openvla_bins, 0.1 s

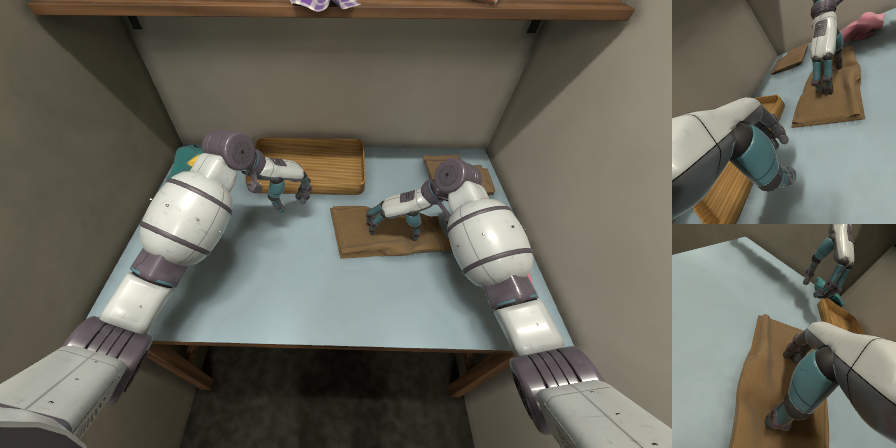R 168 24 891, -1 62 78, -97 -19 14, 101, tips 20 -4 153, 29 116 154, 6 119 154. L -126 -62 857, 0 63 77, -79 48 -39, 45, tips 21 -26 153, 30 -91 155, 6 -91 155. Base. Camera 1529, 0 -63 -78

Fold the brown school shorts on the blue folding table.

129 129 127 128 131 131 212 128 128 128 128 128 128 128 128 128 128 128 128 128 128 128 96 128 128 128 128 128 128 128 128 128 128 128 128
